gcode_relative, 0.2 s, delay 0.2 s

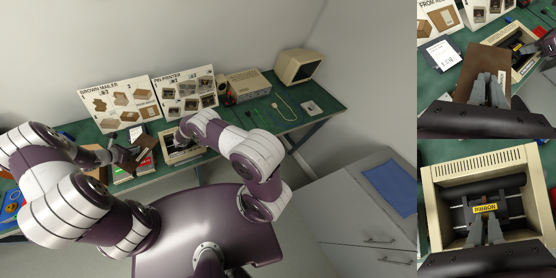R 476 44 962, 41 6 -91, 17 -99 1, 13. L 433 276 1056, 52 -45 -72, -65 -76 1, 13. Base. Camera 7 -13 1734, 51 -11 -85, -21 -98 0

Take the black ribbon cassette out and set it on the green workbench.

T1 G91 G1 X-0.8 Y0.2 Z5.9 A0.0 B0.0 C0.0 S0.0
T2 G91 G1 X0.0 Y0.0 Z0.0 A0.0 B0.0 C0.0 S0.0
